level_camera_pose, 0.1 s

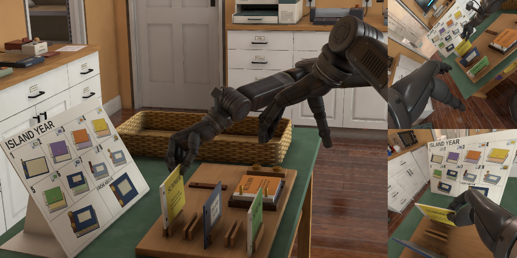R -50 526 1371, -18 71 -68, -96 3 28, 1, tips 15 39 124, 23 55 126, 6 54 125, -10 40 61, -21 40 55. L 187 364 1103, 0 100 0, 90 0 -44, 96, tips 15 12 123, 21 -106 124, 4 -106 125, -13 -107 122, -28 -104 102. Base. Camera 667, -1 29 96, 100 3 0
R488631593482571432404503528001t500500500i500500500m500500500r500500500l500500500 L547591526500600500590500456096t500500500i500500500m500500500r500500500l500500500 B500500500

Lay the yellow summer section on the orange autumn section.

R488619598495569428405519525000t502521492i498489495m500490495r500500498l500500498
